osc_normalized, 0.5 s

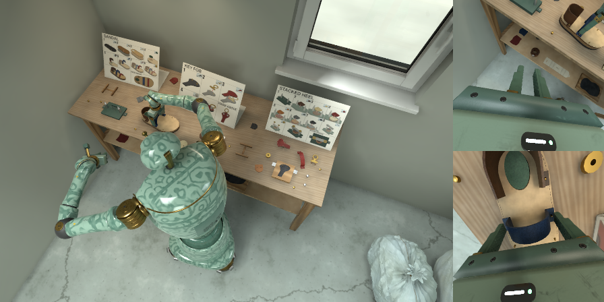R 625 -244 50, 9 1 -100, 30 -95 1, 99. L 562 163 173, 52 -47 -71, -69 -72 -2, 21. Base. Camera -462 209 1589, 35 -33 -88, -71 -71 -1

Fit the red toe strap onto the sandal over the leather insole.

[-0.052, -0.048, 0.357, 0.062, -0.176, -0.054, -0.80, 0.000, 0.000, 0.000, 0.000, 0.000, 0.000, 0.62, 0.000, 0.000, 0.000]
